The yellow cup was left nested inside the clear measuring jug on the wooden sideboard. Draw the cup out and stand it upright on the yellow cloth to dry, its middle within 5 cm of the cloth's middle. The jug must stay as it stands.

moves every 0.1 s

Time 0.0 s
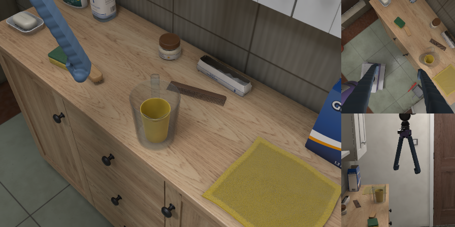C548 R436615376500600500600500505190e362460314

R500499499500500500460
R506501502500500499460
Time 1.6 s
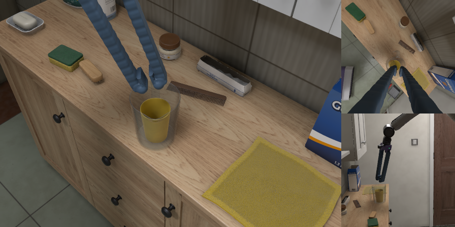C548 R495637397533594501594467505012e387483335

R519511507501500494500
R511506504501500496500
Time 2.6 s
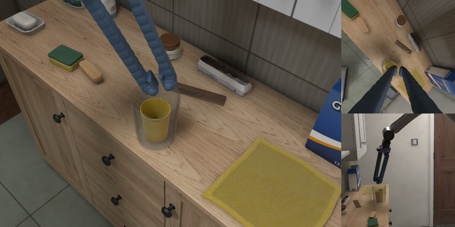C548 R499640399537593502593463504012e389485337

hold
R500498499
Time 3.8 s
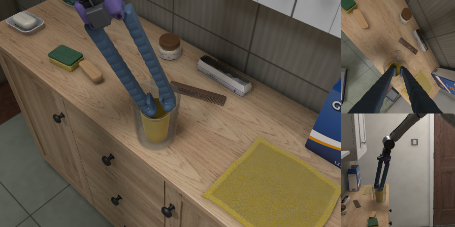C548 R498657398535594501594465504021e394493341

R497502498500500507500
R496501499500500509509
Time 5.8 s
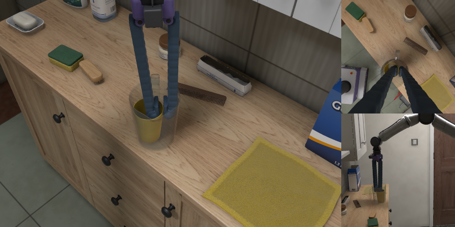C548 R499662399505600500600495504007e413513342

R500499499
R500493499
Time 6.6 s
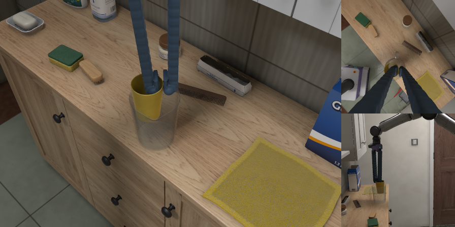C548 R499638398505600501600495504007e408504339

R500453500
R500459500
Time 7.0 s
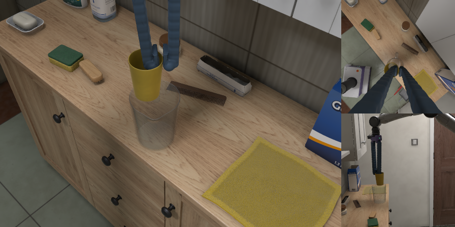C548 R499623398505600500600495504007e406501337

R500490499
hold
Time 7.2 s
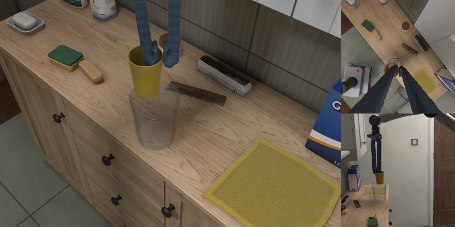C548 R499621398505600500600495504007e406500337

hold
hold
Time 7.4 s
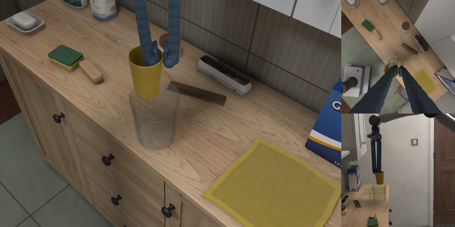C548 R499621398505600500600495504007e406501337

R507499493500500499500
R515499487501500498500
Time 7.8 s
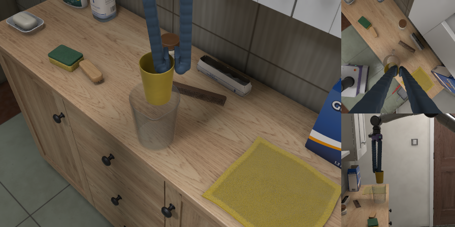C548 R505622394507600501600493504007e408500334

R536500470501500495500
R541502467501500494500
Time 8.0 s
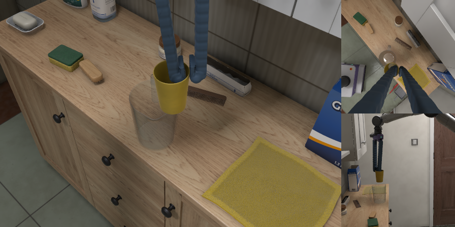C548 R515622385511599503599489504007e410500330

R542506467502500494500
R541509467502500494500
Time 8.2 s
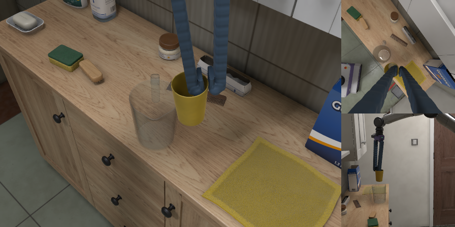C548 R524624378515599505599485504007e413501326

R541514469
R541517471500500497500
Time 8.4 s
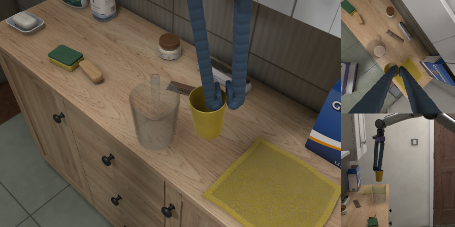C548 R533627372517598505598483504007e417503322

R541521473
R540522473
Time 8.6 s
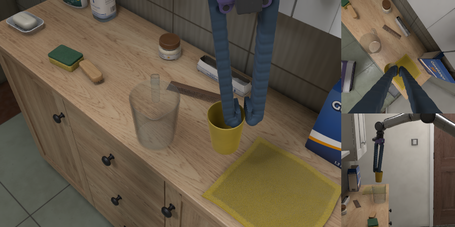C548 R541632366517598505598483504007e423510320

R540522473
R540524474
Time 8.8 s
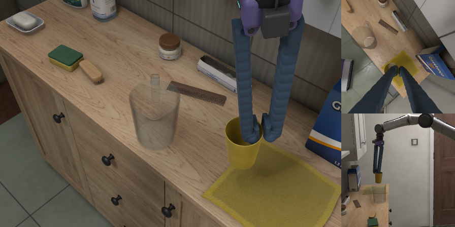C548 R548636361517598505598483504007e430519318

R537528477
R533533481
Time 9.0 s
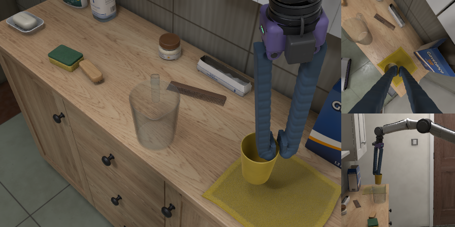C548 R558644355517598505598483504007e436530316

R525534488
R516531495
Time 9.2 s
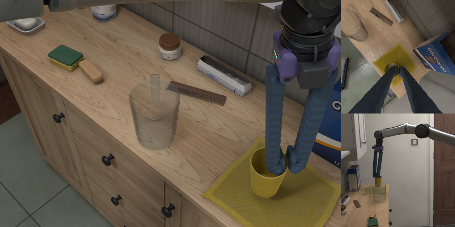C548 R562652352517598505598483504007e441540314

R508523499
R504516500
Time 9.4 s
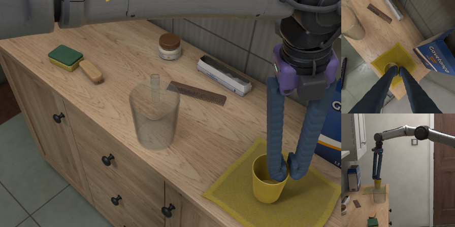C548 R564657352518598505598482504007e442543314

R502510500
R502507500
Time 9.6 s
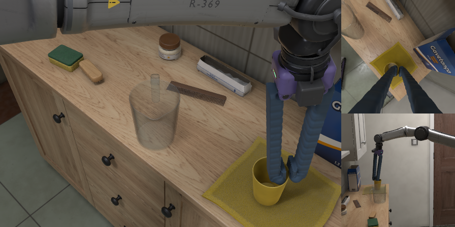C548 R564659353518598505598482504007e443545315

R501504500
R500502500
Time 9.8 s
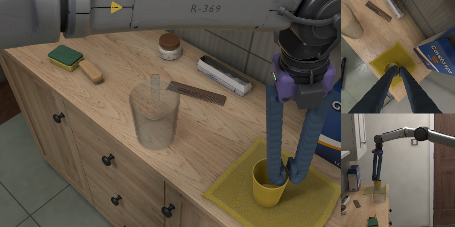C548 R564660353518598505598482504007e443546315

hold
R500499500
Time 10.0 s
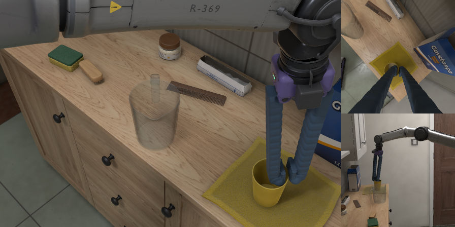C548 R564660353518598505598482504007e443545315

hold
hold
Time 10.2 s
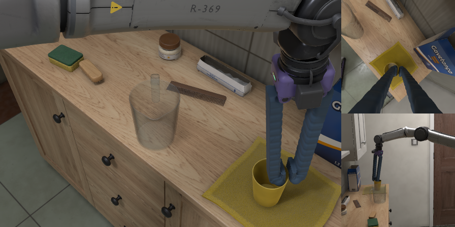C548 R564660353518598505598482504007e443546315

hold
hold
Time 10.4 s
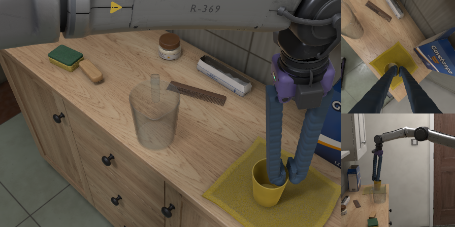C548 R564660353518598505598482504007e443546315

hold
R500500500
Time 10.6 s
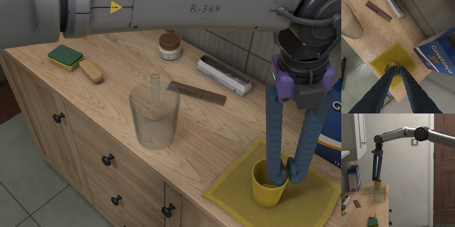C548 R564660353518598505598482504007e443546315

hold
hold
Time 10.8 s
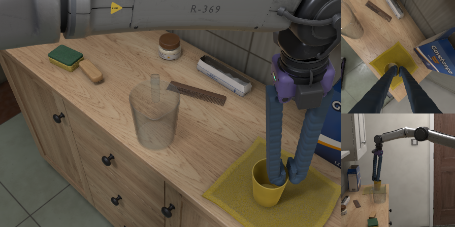C548 R564660353518598505598482504007e443546315

R501499500500500500510
R501499500500500500514
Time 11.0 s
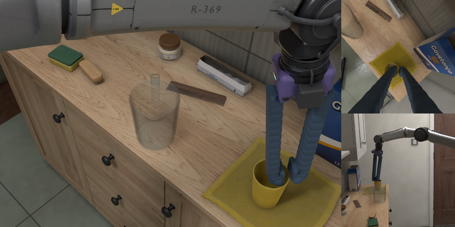C548 R565660353518598505598482504020e443547315

R502501501
R504500501500500499508
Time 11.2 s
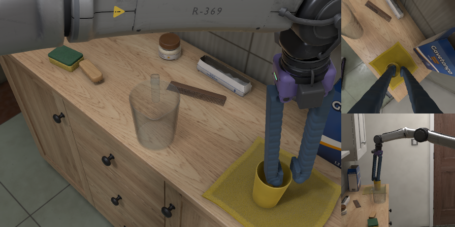C548 R565661353518598505598482504026e443548315

R505501501501500498500
R503499501
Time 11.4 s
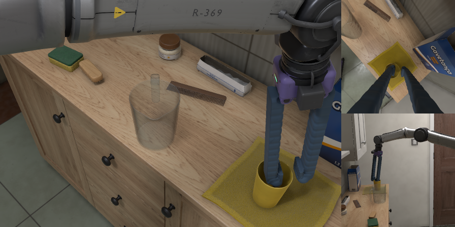C548 R566661353519598505598481504029e443547315

R500492500
R498487499
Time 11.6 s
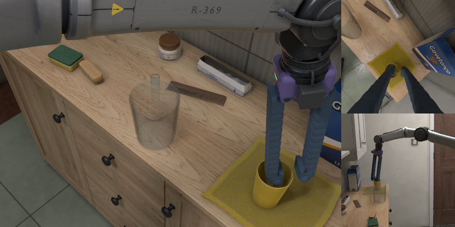C548 R566660353519598505598480504029e443546315

R496475498
R493465497
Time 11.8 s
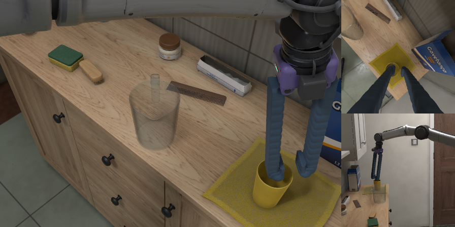C548 R565654353520598506598480504029e442543314

R488461496
R482459495500500500531
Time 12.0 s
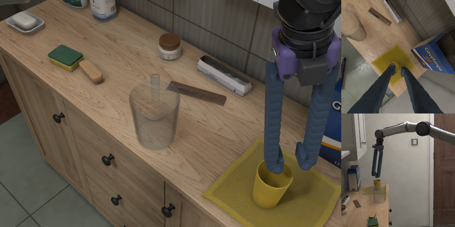C548 R563648352520598506598480504029e439535314

R477461493
R474466491500500501540
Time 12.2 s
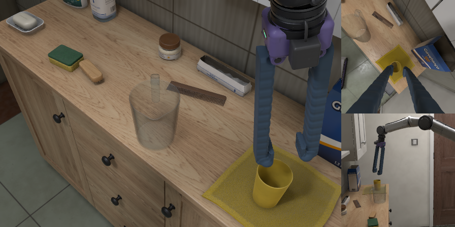C548 R557637351521598506598479504060e434523312

R477475492500500501540
R482483493499500501521
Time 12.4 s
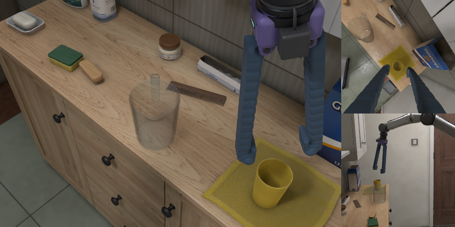C548 R552633349521598506598479504089e429514310

R489491496
R497497499
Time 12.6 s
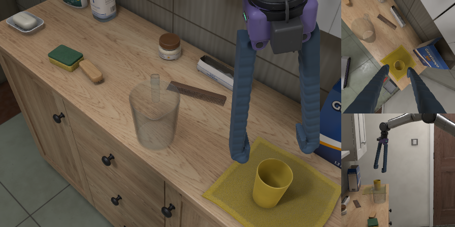C548 R550632349521598505598479504090e427510310

hold
hold
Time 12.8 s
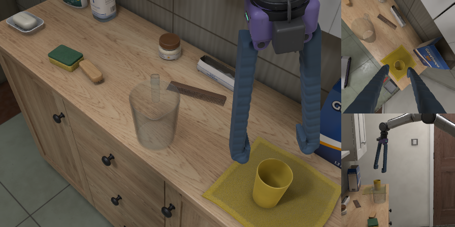C548 R550632349520598505598480504090e428511310

hold
hold
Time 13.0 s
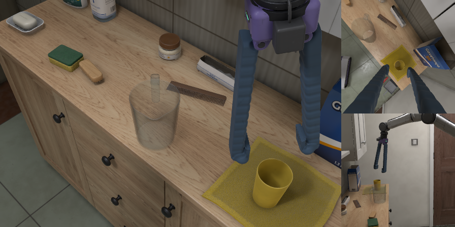C548 R550632349520598505598480504090e428512310

hold
hold
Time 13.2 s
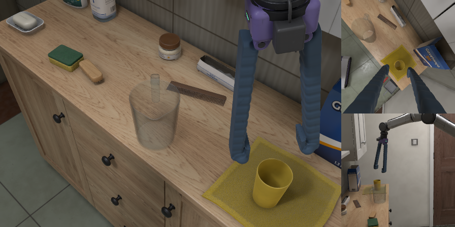C548 R550632349520598505598480504090e428512310

hold
hold
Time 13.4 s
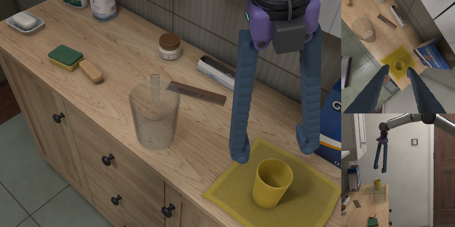C548 R551632349520598505598480504090e428512310

hold
hold
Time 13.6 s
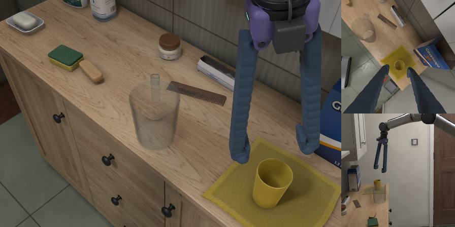C548 R551632349520598505598480504090e428512310

hold
hold
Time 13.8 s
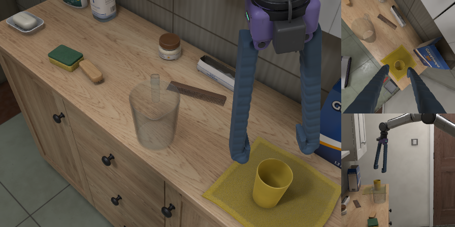C548 R551632349520598505598480504090e428512310

hold
hold
